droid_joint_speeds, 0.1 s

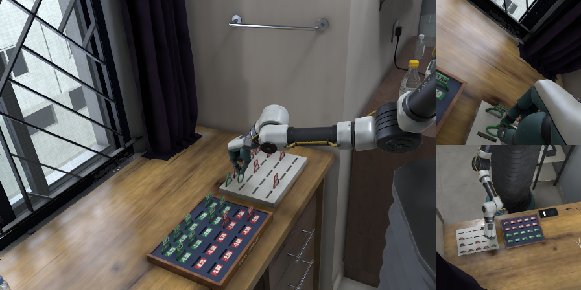R joints 7 34 73 15 -45 29, 469 -536 838, 6 -3 -100, 87 -49 7, 0, tips 15 39 124, 17 53 126, 6 44 69, -10 40 61, -21 39 55. Torso joints 447. Base. Camera 315 503 1531, 18 -85 -50, -98 -15 -9

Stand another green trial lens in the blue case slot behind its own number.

[0.20, -0.17, 0.22, -0.21, -0.39, 0.03, 1.00, 0.000, 0.000, 0.000, 0.000, 0.000, 0.000, -0.001, 0.001, -0.017, 0.001, 0.009, -0.014, -0.003, 0.003, -0.014, 0.000, 0.000, 0.000, 0.00]
